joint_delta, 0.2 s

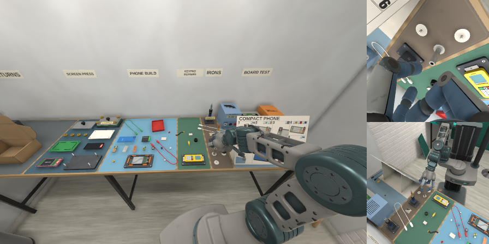R joints 99 -97 -9 136 7 22 -82, 410 -222 926, 51 -14 -85, 27 96 0, 34, tips 0 -26 157, -23 0 98, 0 26 157, -41 0 157. Torso joints 516. Camera 21 134 1499, 73 -26 -63, -33 -94 0

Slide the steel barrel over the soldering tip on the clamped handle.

R498502509511499479503500t500500500i500500500m500500500r500500500
